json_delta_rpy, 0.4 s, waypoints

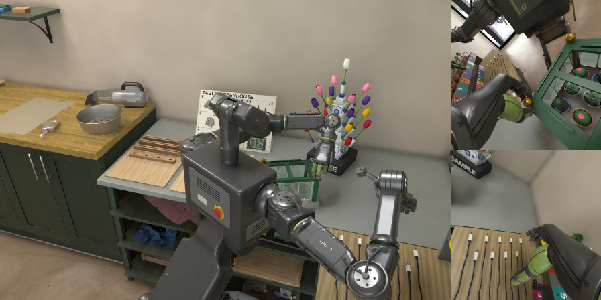R 333 -420 253, 0 0 -100, 100 0 0, 96, tips 15 -12 123, 21 106 124, 4 106 125, -13 107 122, -28 104 102. L 457 -63 166, -1 -1 -100, 91 41 -1, 17, tips 16 -30 125, 24 -62 126, 6 -62 125, -10 -41 60, -21 -40 54. Base. Camera -652 -740 1065, 57 63 -53, 74 -67 -1

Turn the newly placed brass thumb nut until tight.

{"right": {"position": {"x": -0.2, "y": 1.4, "z": 1.1}, "thumb": {"thumb_x": 0.0, "thumb_y": 0.1, "thumb_z": 0.0}}, "left": {"position": {"x": 0.5, "y": 2.1, "z": 0.7}, "rotation": {"roll": 0.3, "pitch": -0.7, "yaw": -1.4}, "grip": 0.03, "thumb": {"thumb_x": -0.3, "thumb_y": -5.8, "thumb_z": -1.1}, "index": {"index_x": -1.1, "index_y": 2.6, "index_z": -0.8}, "middle": {"middle_x": 0.0, "middle_y": 2.0, "middle_z": -0.8}, "ring": {"ring_x": -0.1, "ring_y": -0.2, "ring_z": -0.3}, "little": {"little_x": 0.0, "little_y": 0.0, "little_z": -1.0}}, "base": {"forward": 0.0, "left": -0.1, "turn_left": 0.0}}
